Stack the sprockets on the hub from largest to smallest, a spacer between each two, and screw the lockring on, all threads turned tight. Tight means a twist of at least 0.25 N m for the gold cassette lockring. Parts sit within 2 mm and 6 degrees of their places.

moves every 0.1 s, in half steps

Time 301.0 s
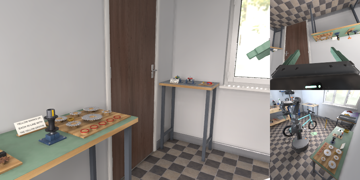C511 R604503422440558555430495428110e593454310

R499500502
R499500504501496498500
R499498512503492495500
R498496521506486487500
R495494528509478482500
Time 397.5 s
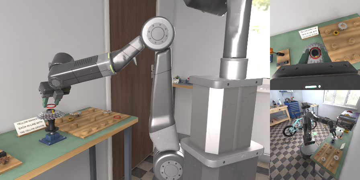C511 R408557458455577546571500570041e520486409

R499514497
hold
hold
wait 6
R503500502
hold
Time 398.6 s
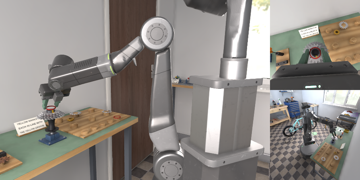C511 R408558458455577546571500570041e519486409

hold
hold
R502504501
R502508501501500503500
R502510501
R502506501
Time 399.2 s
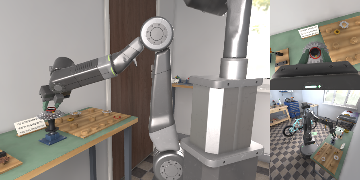C511 R408560458454576546571501570041e519486409

R498502503
R497500505
R497500505498500496500
R499500504493500493500
R499500504489500491500
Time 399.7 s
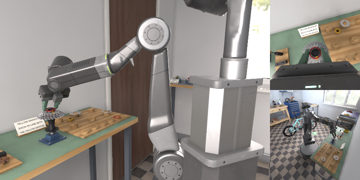C511 R407560459457580543571501570041e517486410

R499502504489500491500
R501502503494500491500
R502504501496500495500
R502504501497500498500
R503502499
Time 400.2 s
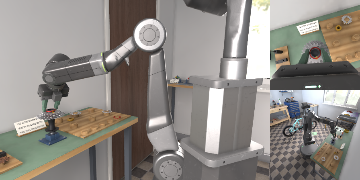C511 R407561459462584538571501570041e514487410

hold
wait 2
R502502501
R502504501500500500513
R503504499
hold
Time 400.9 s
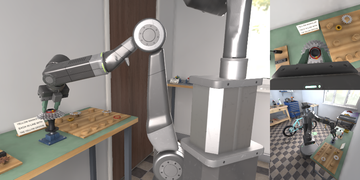C511 R408562459462584538571500570041e514487410

hold
hold
hold
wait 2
R501482506
R502468518500500500528
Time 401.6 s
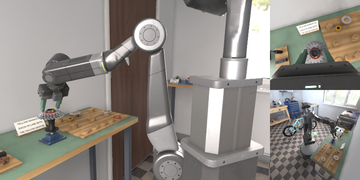C511 R407560460462584538571500570054e514487410

R506480552
R508504585502502501500
R508520599
R508526602502500501500
R508526602
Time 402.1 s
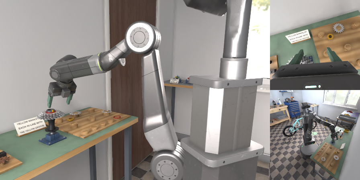C511 R409563484462584539571500570082e509488416

R510526600503500502500
R510526600
R510528600
R508526602502502501500
R508526602
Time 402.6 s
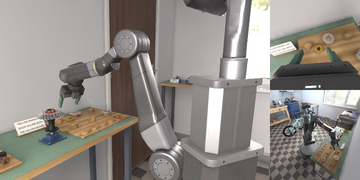C511 R411571512461583540572500570082e499492428

R508526599503500502500
R507528597
R510532586
R508536570502502501500
R505532539
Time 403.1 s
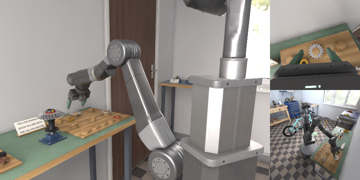C511 R412580535460582541572500569082e491500443

R503526514
R502512501
hold
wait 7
R502498497
hold
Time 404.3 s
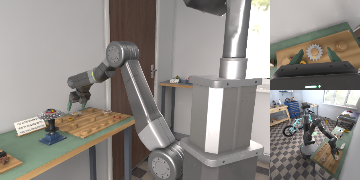C511 R412583536460582542572500569082e490501444

hold
hold
R501504498
R500512500
R497520501
R497522501
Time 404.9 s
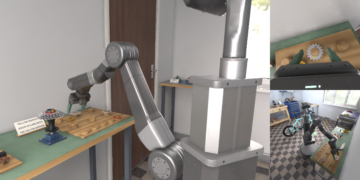C511 R412586536460582542572500569082e489502445

R498518499
R500512500
hold
hold
R501498498500500500460
R501498498500500500460
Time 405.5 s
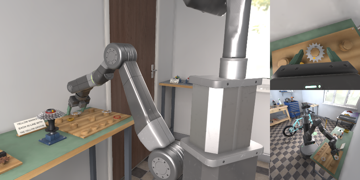C511 R411589536460582541572500569082e488503446

R501498498500500500460
hold
R503498499500500500460
R502498501502500501490
R502498501502500501490
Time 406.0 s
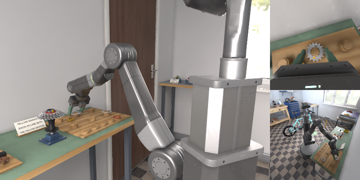C511 R411589536460582542572500569067e487503446

R500498500500500500490
hold
hold
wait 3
R501482498
R501464496
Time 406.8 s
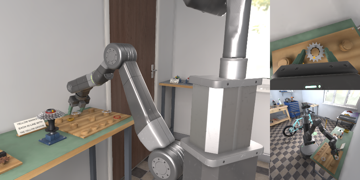C511 R411588536461582541572500569067e488503446

R501452477501496503500
R501450452502492504500
R500452428502490504500
R499456412502488504500
R498456407504486505500
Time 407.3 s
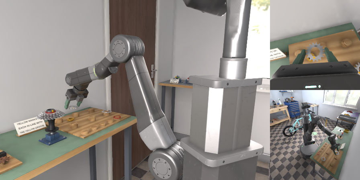C511 R411576521455580540567500574067e496495435

R499456405504486505500
R499458405502488504500
R498458407501488506500
R498458407501486506500
R499458408502486504500
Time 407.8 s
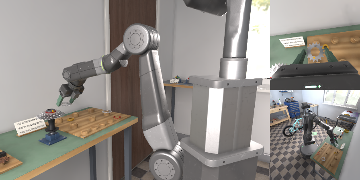C511 R410564495447576536557501582067e509488420

R499460405504486505500
R497462404503484507500
R498468402503482507500
R498478402503482507500
R497490411504482508500
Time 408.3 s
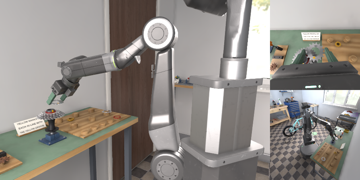C511 R409555469438572530544501590067e524486411

R497502428504482508500
R499514456502488504500
R501520481
R501514496500498500500
hold
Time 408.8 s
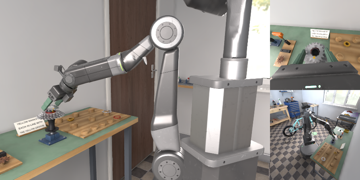C511 R408558458433569526536500593067e527485409

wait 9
R501500503
hold
hold
hold
R504506498
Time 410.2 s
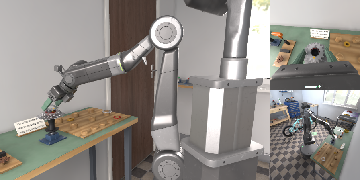C511 R408559458433569526536500593067e527485409

R505512496502500501500
R504510498
R502504501
R498502503
R496500502
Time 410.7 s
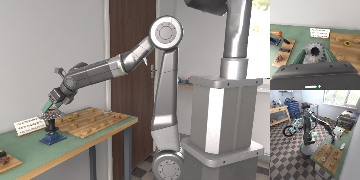C511 R409561458433569526536499593067e527485409

R495502504499500494500
R492502504496500488500
R492504504494500484500
R494504506492500483500
R495506504493500486500
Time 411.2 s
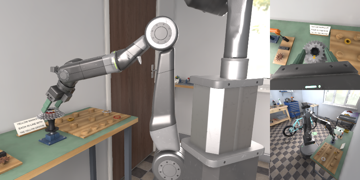C511 R408561458442578523535499594067e522486410

R499504502496500488500
R502502501
R502502501
hold
hold
R502500501
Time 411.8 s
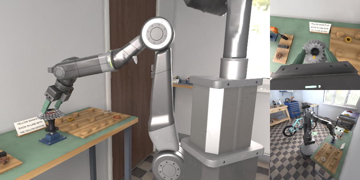C511 R408562458446581521535499594067e520486411

R502502501500500500513
hold
hold
hold
hold
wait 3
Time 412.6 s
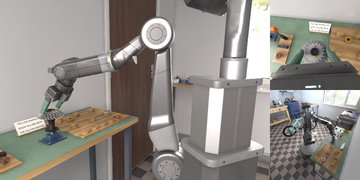C511 R408562458446581521535499594080e520486411

R503484502
R511470509500502500473
R534478532500506500500
R559498556498510499500
R571512567498512499500
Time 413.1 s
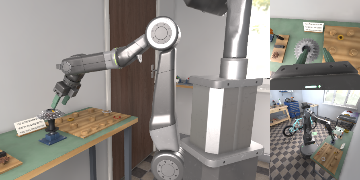C511 R417559467447582523540500592053e525485410

R571520570498512499500
R571524570500512500500
R570524568501512498500
R570524568499512497500
R571524570498512499500
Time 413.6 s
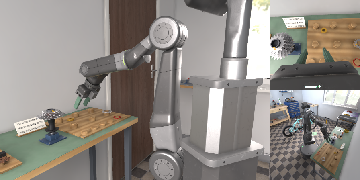C511 R436566486451582528550500587053e528485410

R571524570498512499500
R571524567499512497500
R571524567499512497500
R570524568499512497500
R571524570501512498500
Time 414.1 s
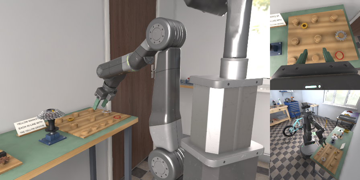C511 R455573505455583532559500581053e527485414

R571524570501512498500
R571524567499512497500
R567524565498512499500
R560530557498510499500
R546536546501508498500
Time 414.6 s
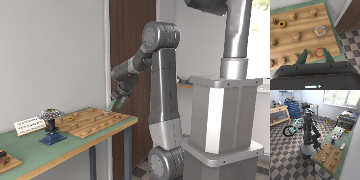C511 R473581522459584536567501574053e524487423

R527534525501506498500
R510526507
R503512499
hold
hold
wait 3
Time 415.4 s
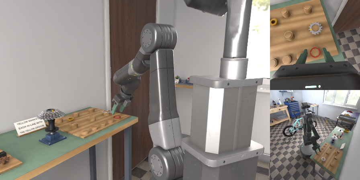C511 R475585525461584537568500573053e522487427

hold
hold
hold
R499500497
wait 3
R500506500
R500514500
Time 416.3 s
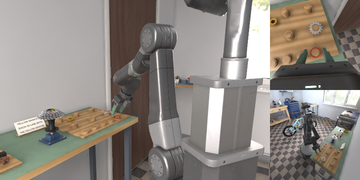C511 R475586524461584537568500573053e522487427

R498520499
R498522499
R500520500
R501514498
R501506498
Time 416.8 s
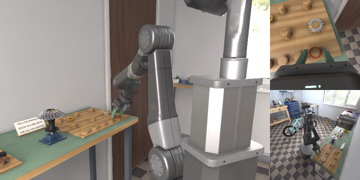C511 R475591524461584537568500573053e521488430

hold
hold
R500498500500500500460
R500498500500500500460
R501500498500500500460
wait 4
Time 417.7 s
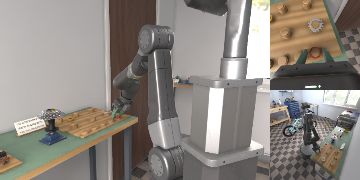C511 R475591524461584537568500573043e520488430

R500498500500500500460
R500498500500500500490
R501500498500500500490
R499500497500500500490
hold
hold
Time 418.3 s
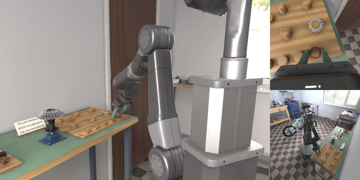C511 R474591524461584537568500573041e520488430

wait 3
R501480498
R496462495
R481454478502500501500
R464454461
R446454444502500504500
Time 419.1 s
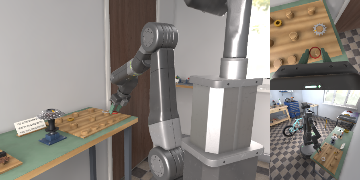C511 R470582520460584537568500573041e523487423

R434458434
R431460430502498504500
R431460430
R431460430502500504500
R430460432
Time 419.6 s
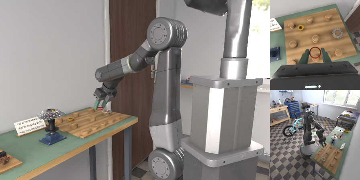C511 R452571501458582539568500573041e528485412

R430460432502500504500
R430462432502500504500
R431460430502498504500
R430460432502498504500
R430464432502500504500
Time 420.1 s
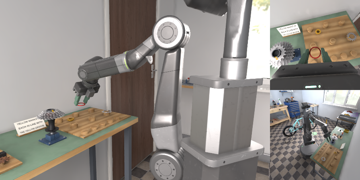C511 R432560482456580541568500573041e530485409

R431470430502500504500
R430476429502498504500
R429482430502498504500
R433492435504500505500
R444504443504500505500
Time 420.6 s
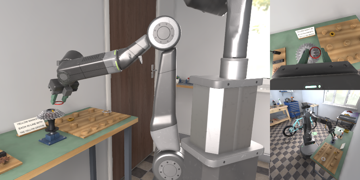C511 R413555463454577544568499573041e524485409

R467514466
R487520487
R499514497
hold
R502500501
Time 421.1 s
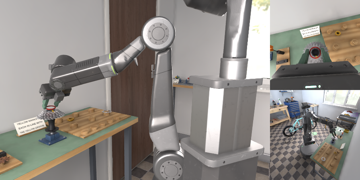C511 R408558458452576544568500573041e520486409

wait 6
R503498502
hold
R503500502
R502500501
hold
hold
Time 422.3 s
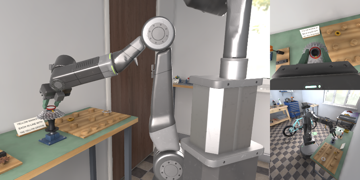C511 R408558458453576544568500573041e520486409

R503506499502500501500
R503510499
R500510500
R499506502
R499502504
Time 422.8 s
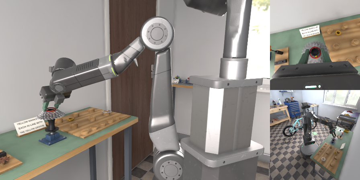C511 R408560458452576545568500573041e519486409

R499500504
R497500505497500498500
R497500505494500494500
R498502506492502490500
R498502506491500489500
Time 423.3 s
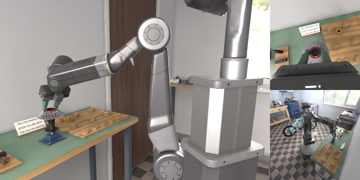C511 R408561459457581540568500573041e517486410

R499502504491500492500
R501502503496500495500
R501502503498500499500
R502502501
hold
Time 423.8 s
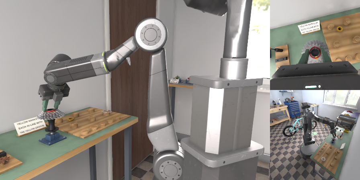C511 R408561459460584537568500573041e515487410

hold
hold
hold
hold
R503496502500500500513
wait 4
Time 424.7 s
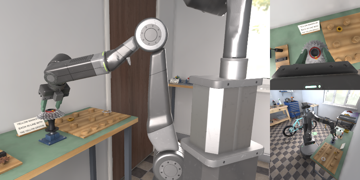C511 R408561459460584537568500573054e515487410

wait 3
R504482505500502500500
R512468515500504500520
R528474545500508500500
R546488575500512500500
R553496589500516500500
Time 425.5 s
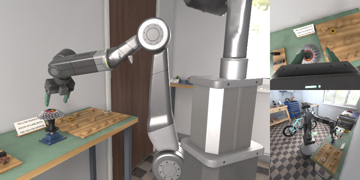C511 R413556468462584539572500569074e518486411

R555502590502518501500
R555508590503518499500
R555514590501520498500
R553520589500520500500
R553526589502520501500
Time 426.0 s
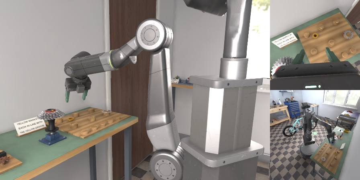C511 R428559493470584545583500556074e518486415

R555528587502522501500
R553528586503522499500
R554530585503522499500
R554530585500522500500
R553530586500520500500
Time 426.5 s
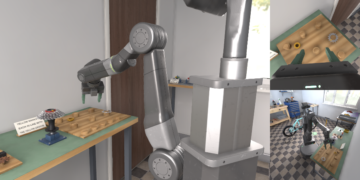C511 R442568517479583551593500537074e513488423

R553530586502520501500
R554530585503522499500
R552530581503522499500
R546534572502518501500
R537538556500514500500
